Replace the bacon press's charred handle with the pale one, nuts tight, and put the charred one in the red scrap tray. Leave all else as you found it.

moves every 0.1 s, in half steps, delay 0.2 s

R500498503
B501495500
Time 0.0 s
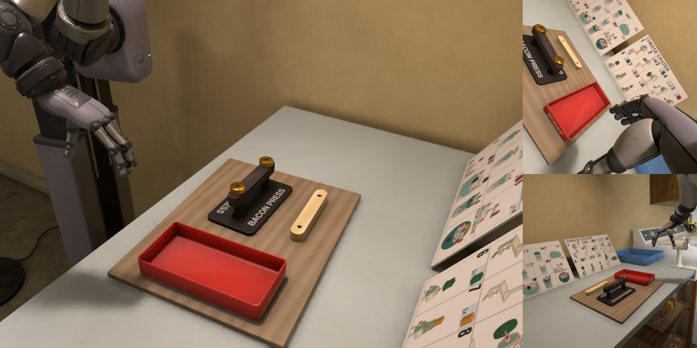C534 R444586389500600500596500472081t513490603i518589604m503590605r489590602e434516461

B502482500
B504466500
B505454500
B505451500
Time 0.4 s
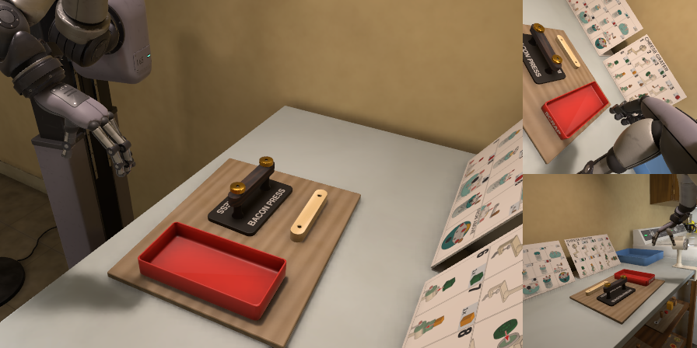C534 R444585386500600500596500472081t513490603i518589604m503590605r489590602e433516458

B504459500
B502474500
hold
hold
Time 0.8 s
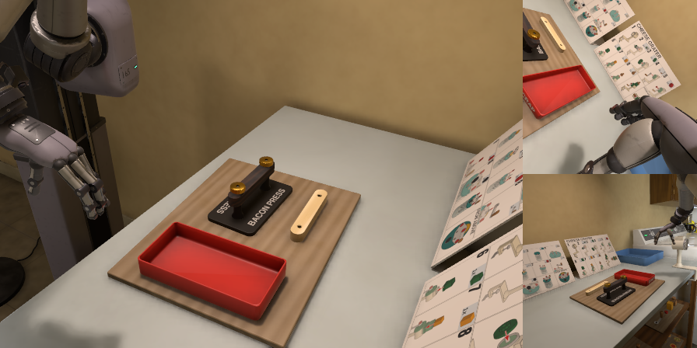C534 R440587365500600501596500472081t513490603i518589604m503590605r489590602e430516440

hold
hold
hold
hold
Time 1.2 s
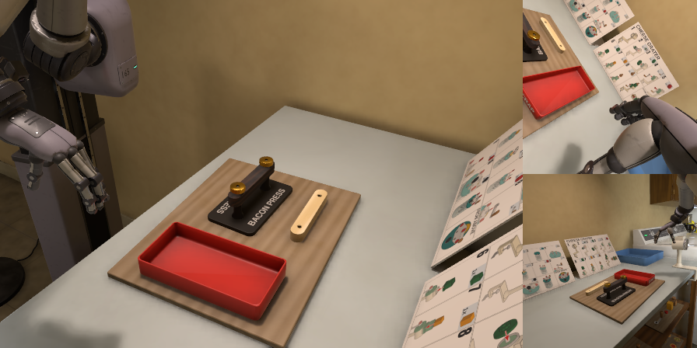C534 R440585367500600500596500472081t513490603i518589604m503590605r489590602e430516438

hold
hold
R500498503
Rr500495501
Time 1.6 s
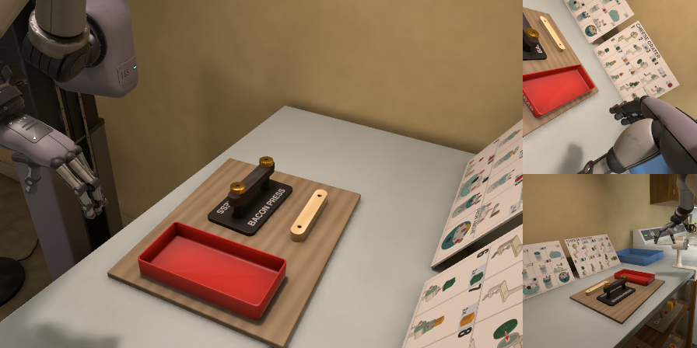C534 R440586366500600500596500472081t513490603i518589604m503590605r489590602e430516438

Ri501500500m501500500r500472498
Ri502500500m502500500r501448478
Rr502454460
Rr501475458
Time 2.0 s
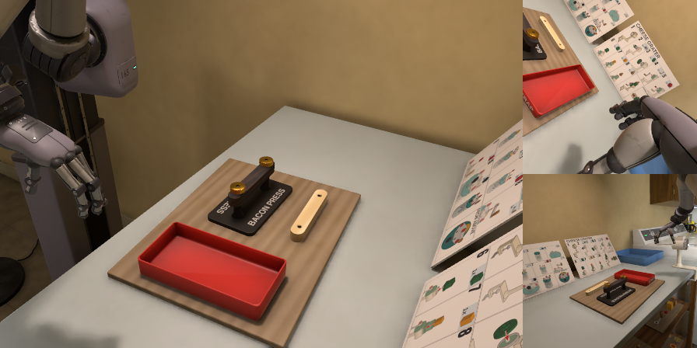C534 R440586366500600500596500472081t513490603i518589604m504590605r490571602e430516438

Rr501493477
Rr501499493
Rr500500496
hold
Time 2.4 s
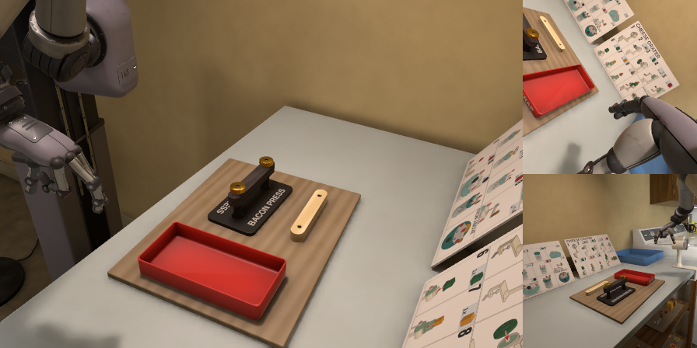C534 R440586366500600500596500472081t513489603i520589604m505590605r492533559e430516438

R504498501498502499500
R514496499496504499500
R526492493491508498500e505496512
R540488492487514500500e509492520
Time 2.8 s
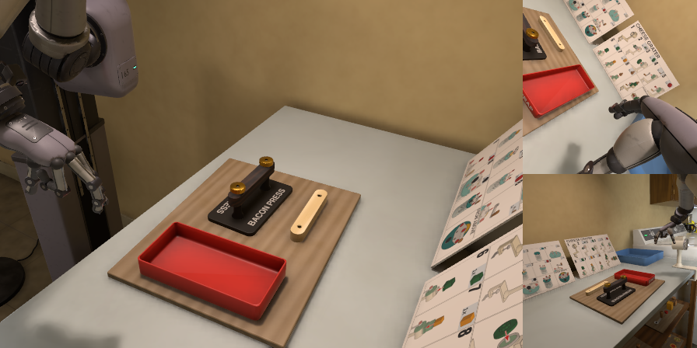C534 R440586366500600500596500472081t513489603i520589604m505590605r491534556e430516438

R554484488483518496500e511490530
R567480488478524495500e515488538
R576476487475530492500e519488547
R584470492474536491500e522486555
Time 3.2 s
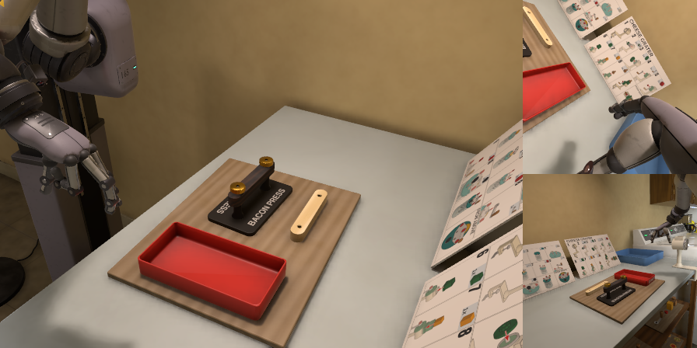C534 R446584364501600493594497465081t513489603i520589604m505590605r491534556e431516440

R589466496472540490500e523488563
R593462504471546489500e524488572
R589462514469550487500e523490579
R585462526469556487500e524492584
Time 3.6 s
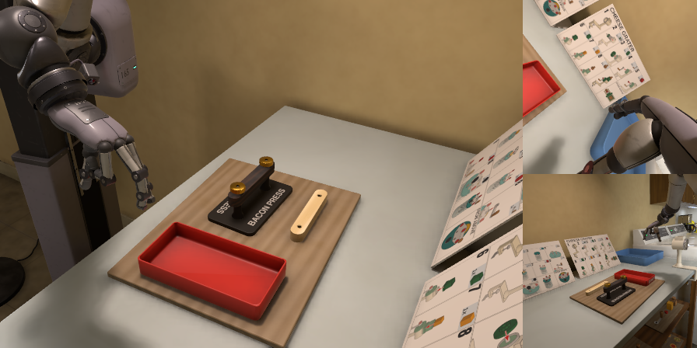C534 R459580362503598479585487449081t513489603i520589604m505590605r491534556e434514448

R577464535469560484500e523496589
R571464543470564480500e521500588
R570466547471566476500e519506578
R574470548473566470500e520510561
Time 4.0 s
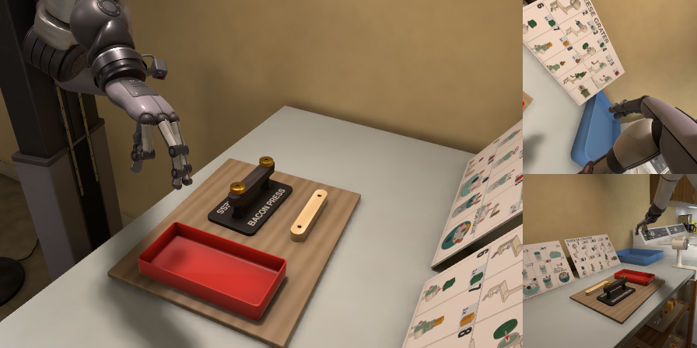C534 R472575364501593463566472430081t513489603i520589604m505590605r491534556e438512461

R586474550476566467500e522514542
R593480557478564464500e528518526
R598488570482562462500e531522516
R590500585487562463500e532522511
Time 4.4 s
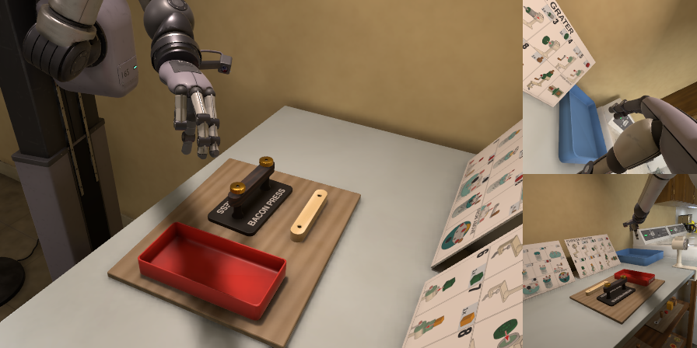C534 R484570371500587450533453418081t513489603i520589604m505590605r491534556e441513471

R578508603491560464500e532524508
R562516619496560468500e530524507
R547522635500560472500e526522509
R532528643505560475500e525522508
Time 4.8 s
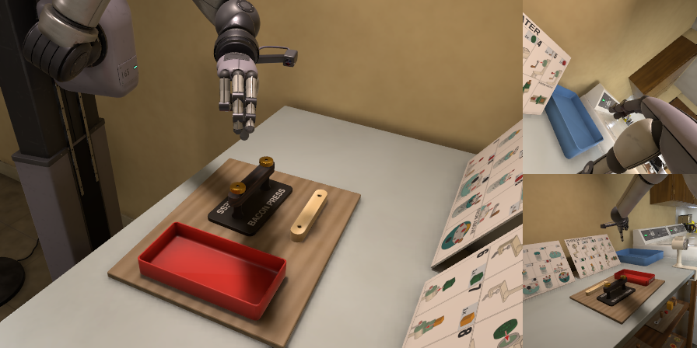C534 R498570383500583444496444417081t513489603i520589604m505590605r491534556e446517473

R518530650509560479500e525522505
R509534653517560480500e523520501
R503536656528562479500e522518492
R501538652540566476500e519518480
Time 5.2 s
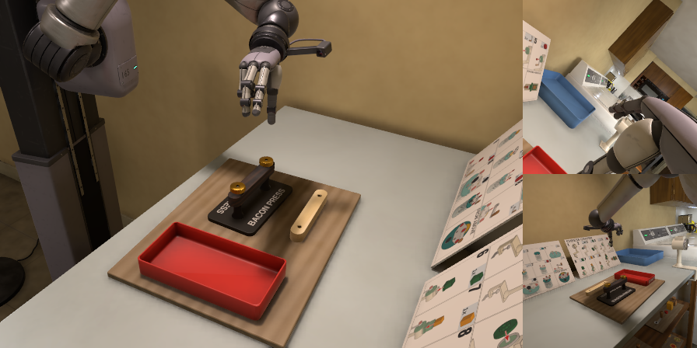C534 R503574404494585447463449423081t513489603i520589604m505590605r491534556e450520475

R503536638550564474500e518516468
R507530617554560472500e513514462
R510520594552552475500e510510459
R511510574548544480500
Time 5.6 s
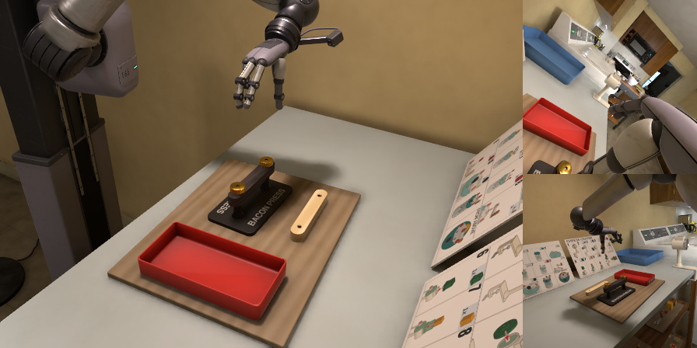C534 R504580428491594467433470432081t513489603i520589604m505590605r491534556e453523473

R510502557540536483500
R508500543531526487500
R506498531522518492500
hold
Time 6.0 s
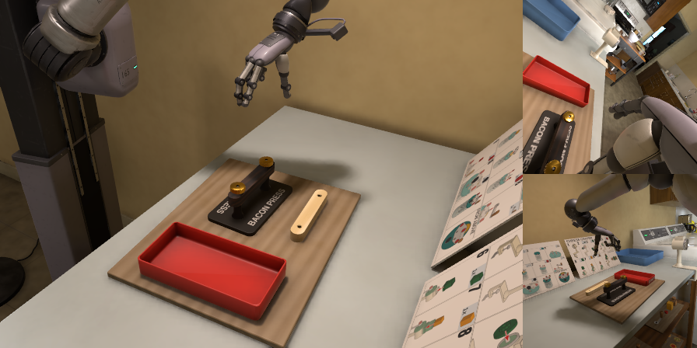C534 R506583440497600492416494445081t513489603i520589604m505590605r491534556e454524467

hold
hold
hold
hold
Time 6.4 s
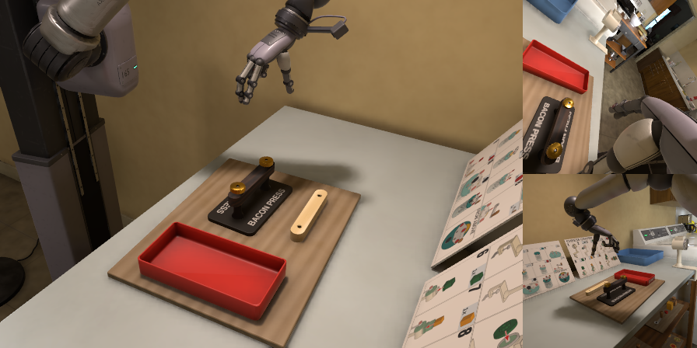C534 R507583443500600500413500450081t513489603i520589604m505590605r491534556e454525465

hold
hold
R497498503
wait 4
R499504502e498506499
R499516502e498520499
R499534502e498538499
R499554502e500552500
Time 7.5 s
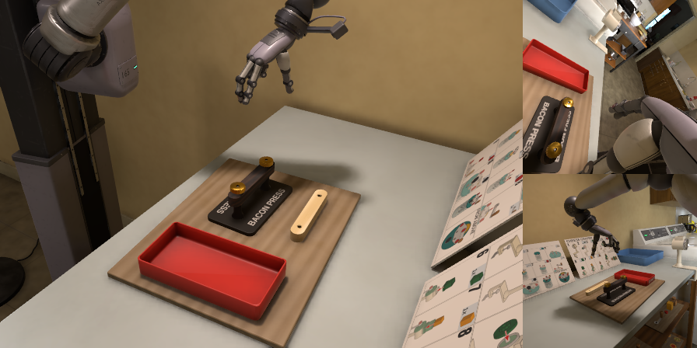C534 R507583443500600500413500450081t513489603i520589604m505590605r491534556e454525465

R499568502e503560500
R499568502e501560498
R500564503e500560500
R500558503e500558500
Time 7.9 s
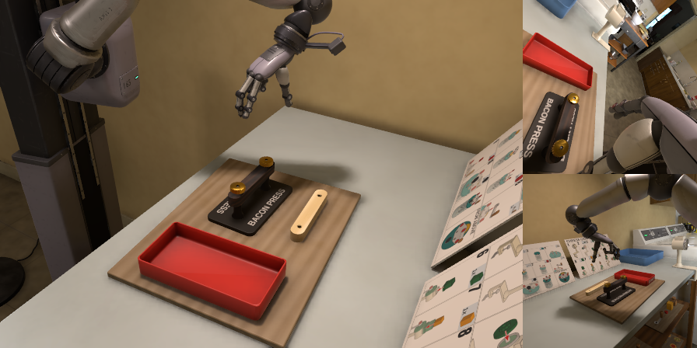C534 R507591443500600500413500450081t513489603i520589604m505590605r491534556e454531465

R499556502e500558500
R499554502e500558500
R499546502e497556500
R499530502e497542500
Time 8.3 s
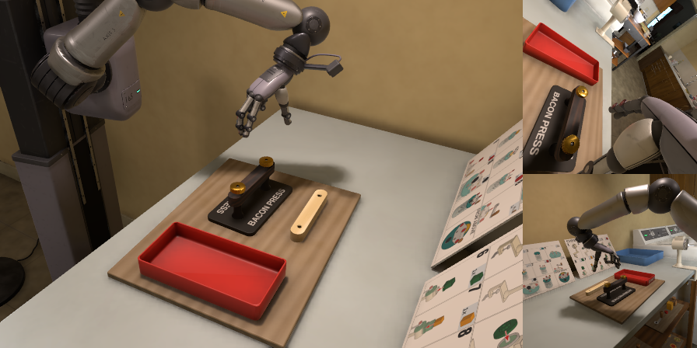C534 R507601443500600500413500450081t513489603i520589604m505590605r491534556e455540465

hold
hold
hold
hold
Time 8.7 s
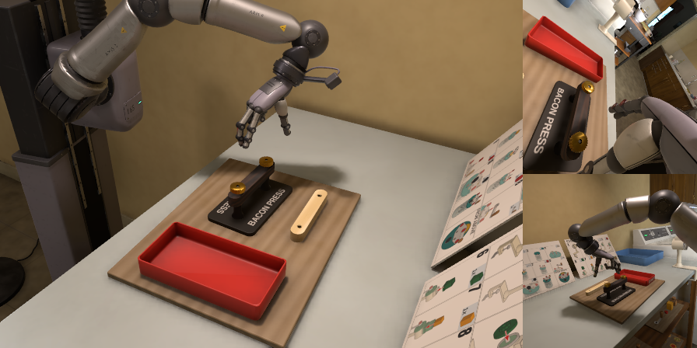C534 R507605443500600500413500450081t513489603i520589604m505590605r491534556e454547465

R501514498501502498500t500502501i500496501m500498500
R502530494t500511501i500486501m500489500
R502544494t500511501i500486501m500488500
R503548497t500513500i500489500m500488500
R500548500t500511500i500490500m500488500
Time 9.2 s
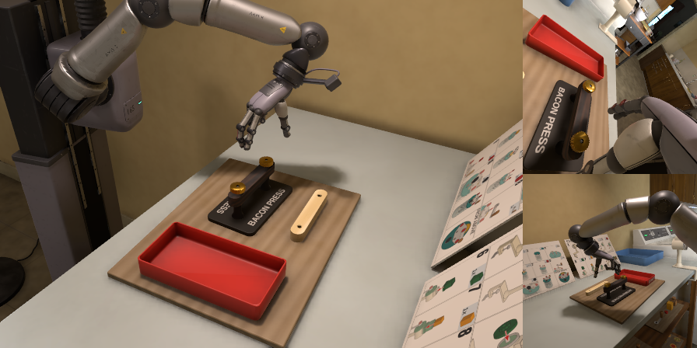C534 R507607443500600500413500451079t513493604i520583606m505586605r491534556e455548465

R499542502t500512500i500491500m500488500
R499536502t500507500i500496500m500495500
R499526502t500505500i500497500m500495500
Rt500504500i500497500
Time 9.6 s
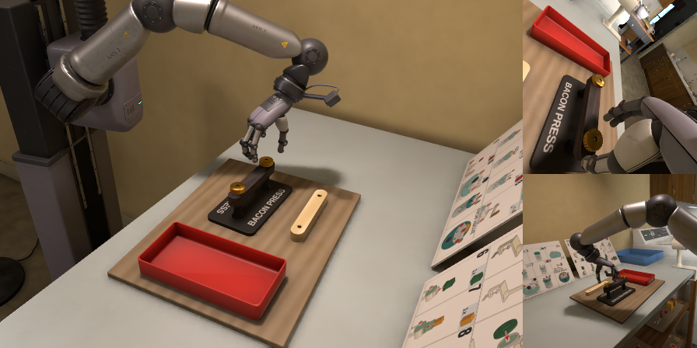C534 R507614442500600501413500451048t513508605i520568606m505570605r491534556e456550465

R499506502t501517497i500490498m500491498r500500498
Rt500504499i500497499m500497499r500500499
Rt500497500i500502500m500501500
Rt499492501r500500501
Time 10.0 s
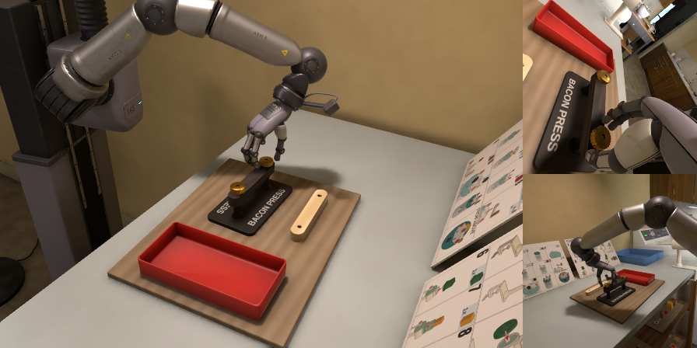C534 R507618442500600500413500451034t513517604i520563605m505564605r491534555e457551465

Rt500495501
Rt500504500i500496500m500496500
R499498502500498500500t500506500i500490500m500490500
R499498502500496500500i500495500m500496500
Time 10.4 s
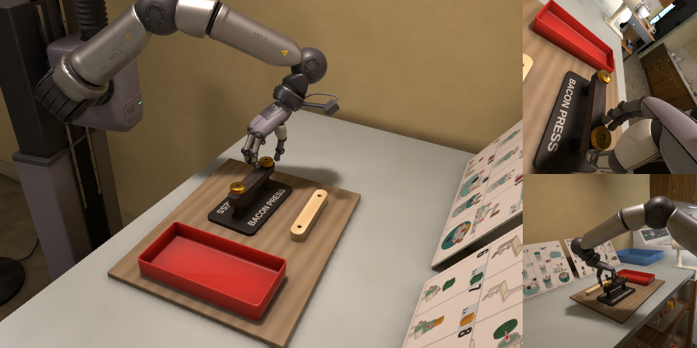C534 R507618442500600500413500451038t512514604i520564605m505564605r491534555e457551465

R499498502500494500500t500504500i500495500m500495500
R499498502498494499500t500504500i500497500m500497500
R499498502498494499500t500501500i500499500m500499500
R499498502500492500500t501508498i500497499m500497499r500500499
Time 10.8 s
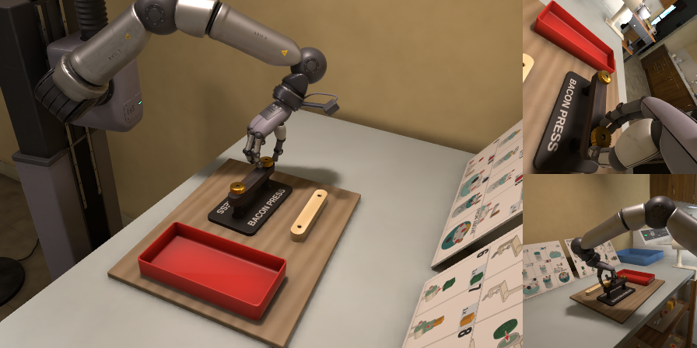C534 R507618442500600501414500450026t513519604i520557605m505558605r491534556e457551465

R499500502500482500500t501514496i499494498m500494497r500500497
R500500503500468500500t501516495i499492497m500493497
R499498502500432500500t501517496i499491498m500492498e468466507
R500498503500396500500m500492498r500500498
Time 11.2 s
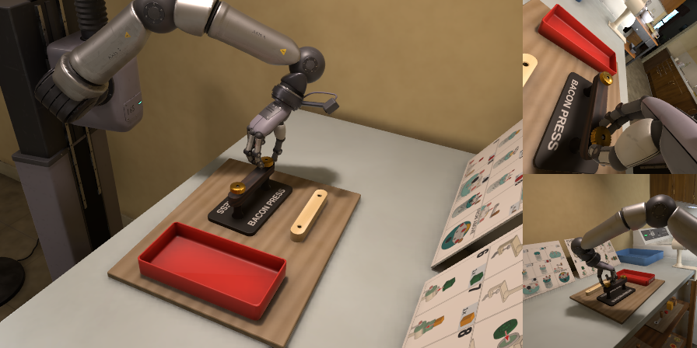C534 R507618442500600500416500446023t513521604i520556605m505556605r491534554e456550465

R500498503500366500500r500500498e428434500
R500498503498352499500r500500498
R499498504498346499500e406436472
R499498504498344499500r500500498
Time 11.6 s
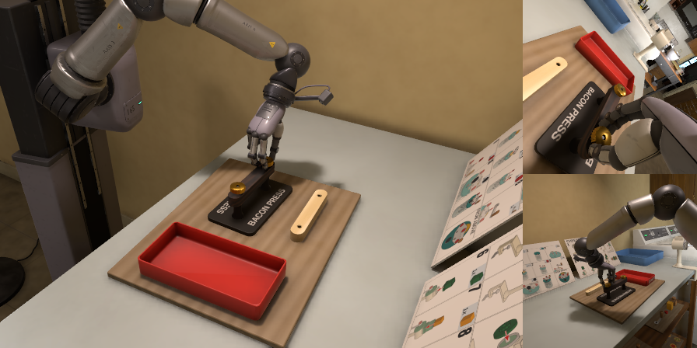C534 R507618442500600500447501415022t513521604i520555605m505556605r491534551e450544466

R499500504499344502500
R499500504499344502500e408472411
R498500506500344500500t500517495r500501498
R498500506500344500500
